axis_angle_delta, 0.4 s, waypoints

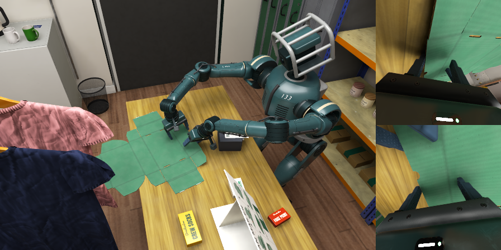R 554 -186 826, -24 -1 -97, 97 2 -24, 90. L 533 -89 828, 32 -41 -85, 94 4 34, 60. Base. Camera 960 755 1884, -31 -64 -70, -89 45 -2

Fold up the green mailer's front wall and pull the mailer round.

right position: -1.5 -0.1 -0.9; rotation: -0.10 0.99 0.12 2.0; gripper: 11.0
left position: 1.8 0.4 2.2; rotation: -0.12 0.80 -0.59 0.9; gripper: 6.0
base: 0.0 0.0 0.0
